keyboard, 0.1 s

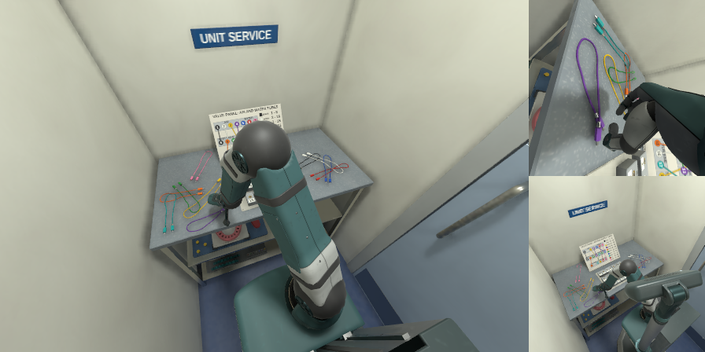R -196 701 469, 14 91 38, -94 0 35, 10, tips 17 28 106, 18 63 107, 6 43 73. Base. Head -19 47. Camera 740, 0 73 68, 100 0 0

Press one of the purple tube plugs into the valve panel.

-
